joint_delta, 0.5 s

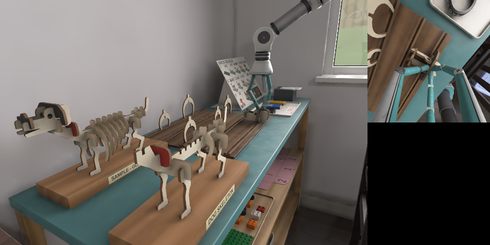R joints 67 114 -102 104 -89 55 18, 196 -596 75, 0 0 -100, -88 48 0, 6, tips 0 -5 200, 5 10 199, -6 11 199. Torso joints 457. Base. Camera 471 459 342, 6 -95 -29, -100 -4 -5

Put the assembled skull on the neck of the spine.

R500503501503502500498494t500510497i499486498m503486498 B500500500
